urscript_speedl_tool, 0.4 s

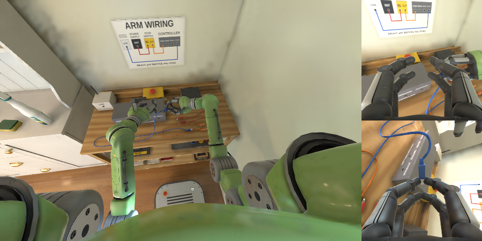R -66 577 467, -83 48 29, -33 -83 44, 2, tips 18 -7 146, 18 11 146, -18 5 145, -18 -5 145. L -167 483 417, 20 32 92, 98 0 -21, 28, tips 18 23 147, 18 -22 147, -18 -22 147, -18 22 147. Base. Camera 739, 0 85 53, 100 0 0

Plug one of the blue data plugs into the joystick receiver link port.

speedl(in_tool([-0.015, 0.125, 0.129, -0.92, 0.21, -0.60]), a=5) # right
rq_move(255) # right
set_thumb([0.000, 0.000, 0.000]) # right
set_index([0.000, 0.000, 0.000]) # right
set_middle([0.000, 0.000, 0.000]) # right
set_ring([0.000, 0.000, 0.000]) # right
speedl(in_tool([-0.007, 0.000, 0.023, 0.00, 0.00, 0.00]), a=5) # left
rq_move(197) # left
set_thumb([0.000, 0.000, 0.000]) # left
set_index([0.000, 0.000, 0.000]) # left
set_middle([0.000, 0.000, 0.000]) # left
set_ring([0.000, 0.000, 0.000]) # left
set_base([0.000, 0.000, 0.000])
